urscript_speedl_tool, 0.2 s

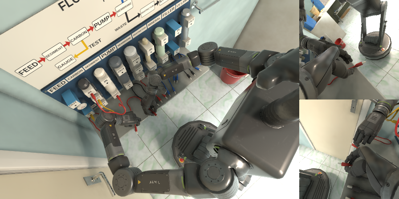R -82 934 286, 27 90 -35, -79 -1 -62, 8, tips 15 35 124, 24 57 126, 6 57 125, -10 42 56, -22 42 51. L -200 930 213, 0 100 0, -96 0 -29, 20, tips 15 -29 124, 23 -65 125, 6 -64 125, -10 -40 66, -22 -39 60. Base. Camera 972, -10 92 37, 99 11 0

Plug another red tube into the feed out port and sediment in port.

speedl(in_tool([0.000, 0.000, 0.000, 0.00, 0.00, 0.00]), a=5) # right
rq_move(255) # right
set_thumb([0.000, 0.000, 0.000]) # right
set_index([0.000, 0.000, 0.000]) # right
set_middle([0.000, 0.000, 0.000]) # right
set_ring([0.000, 0.000, 0.000]) # right
set_little([0.000, 0.000, 0.000]) # right
speedl(in_tool([0.053, -0.007, 0.063, 0.00, -0.01, 0.19]), a=5) # left
rq_move(200) # left
set_thumb([0.000, 0.000, 0.000]) # left
set_index([0.000, 0.000, 0.000]) # left
set_middle([0.000, 0.000, 0.000]) # left
set_ring([0.000, 0.000, 0.000]) # left
set_little([0.000, 0.000, 0.000]) # left
set_base([0.000, 0.000, 0.00])
